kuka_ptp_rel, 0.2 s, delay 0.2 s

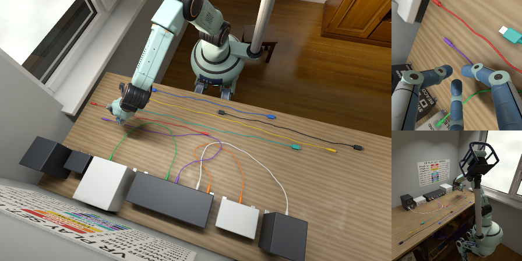R joints 16 20 90 137 -52 98, 504 -292 881, 3 -62 -78, -4 78 -62, 16, tips 0 -16 146, 14 8 146, -14 8 146. Torso joints 97. Base. Camera 797 213 1649, -38 -18 -91, -31 95 -6

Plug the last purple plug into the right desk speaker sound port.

GRIP(16.5)
SET_base({forward 0.1, left -18.8, turn_left 0.02})
